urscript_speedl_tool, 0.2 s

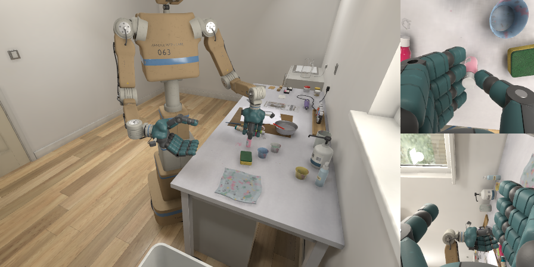R -37 468 780, 99 3 -16, -4 100 -1, 98, tips 0 -63 180, 43 61 183, 14 61 183, -14 61 183, -43 61 183. L 312 648 1099, 1 100 5, -35 5 -94, 12, tips 0 25 180, 43 -13 184, 14 -13 183, -14 -13 184, -43 -13 183. Camera 750, 0 51 86, 100 0 0

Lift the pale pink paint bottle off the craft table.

speedl(in_tool([0.000, 0.000, 0.000, 0.00, 0.00, 0.00]), a=5) # right
rq_move(94) # right
set_thumb([0.000, 0.000, 0.000]) # right
set_index([0.000, 0.000, 0.000]) # right
set_middle([0.000, 0.000, 0.000]) # right
set_ring([0.000, 0.000, 0.000]) # right
set_little([0.000, 0.000, 0.000]) # right
speedl(in_tool([0.000, 0.002, 0.010, 0.01, -0.01, -0.01]), a=5) # left
rq_move(255) # left
set_thumb([0.000, 0.000, 0.000]) # left
set_index([0.000, 0.000, 0.000]) # left
set_middle([0.000, 0.000, 0.000]) # left
set_ring([0.000, 0.000, 0.000]) # left
set_little([0.000, 0.000, 0.000]) # left
